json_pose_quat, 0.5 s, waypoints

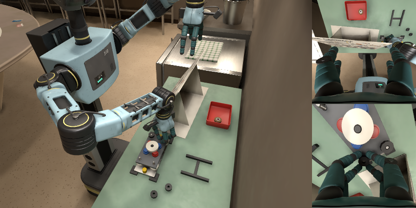R 447 -113 62, 0 0 -100, -84 55 0, 7, tips 19 -12 131, 19 12 131, -19 12 131, -19 -12 131. L 491 88 401, 0 0 -100, 0 -100 0, 112, tips 19 66 131, 19 -66 131, -19 -66 131, -19 66 131. Base. Camera 640 -609 729, -30 68 -67, 93 37 -5
{"right": {"position": [0.447, -0.113, 0.062], "rotation": [0.001, -0.476, 0.879, -0.001], "gripper": 0.007, "thumb": [0.019, -0.012, 0.131], "index": [0.019, 0.012, 0.131], "middle": [-0.019, 0.012, 0.131], "ring": [-0.019, -0.012, 0.131]}, "left": {"position": [0.491, 0.088, 0.401], "rotation": [0.000, -1.000, 0.000, 0.001], "gripper": 0.112, "thumb": [0.019, 0.066, 0.131], "index": [0.019, -0.066, 0.131], "middle": [-0.019, -0.066, 0.131], "ring": [-0.019, 0.066, 0.131]}, "base": [0.000, 0.000, 0.000]}

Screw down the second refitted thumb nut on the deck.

{"right": {"rotation": [-0.001, -0.904, 0.427, -0.003], "gripper": 0.008}, "left": {"rotation": [0.001, -1.000, 0.000, 0.001]}}
